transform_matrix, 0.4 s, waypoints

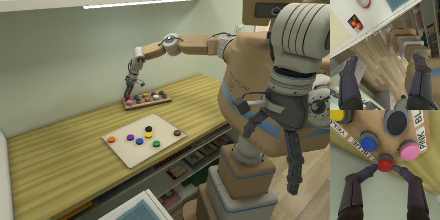R 523 -616 59, 34 -16 -93, 43 90 0, 33, tips 0 -25 146, 0 25 147. L 225 341 370, 0 0 -100, 0 -100 0, 126, tips 0 75 146, 0 -74 147. Base. Camera 465 595 661, -13 -84 -52, -98 17 -3
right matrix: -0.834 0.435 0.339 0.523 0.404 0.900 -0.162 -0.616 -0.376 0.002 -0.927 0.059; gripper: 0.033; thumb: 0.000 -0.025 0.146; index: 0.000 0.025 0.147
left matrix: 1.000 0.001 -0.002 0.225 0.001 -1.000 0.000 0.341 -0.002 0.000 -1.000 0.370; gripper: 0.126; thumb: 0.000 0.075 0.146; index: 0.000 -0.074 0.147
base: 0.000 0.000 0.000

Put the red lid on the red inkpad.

right matrix: -0.834 0.435 0.340 0.524 0.403 0.901 -0.163 -0.618 -0.377 0.001 -0.926 0.050; gripper: 0.040; thumb: 0.000 -0.029 0.146; index: 0.000 0.029 0.147
left matrix: 1.000 0.001 -0.001 0.224 0.001 -1.000 -0.001 0.341 -0.001 0.001 -1.000 0.370
base: 0.000 0.000 0.001
